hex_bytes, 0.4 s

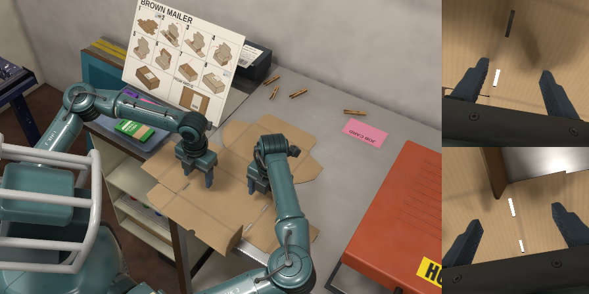R 121 992 696, 2 100 0, 80 -1 -60, 89. L -69 1006 782, 2 100 2, 82 0 -57, 66. Base. Camera 1041, 0 75 66, 100 0 0

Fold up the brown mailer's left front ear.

68F5178FF8107EB8022AE56A4247CF8068DB835A1F800800800
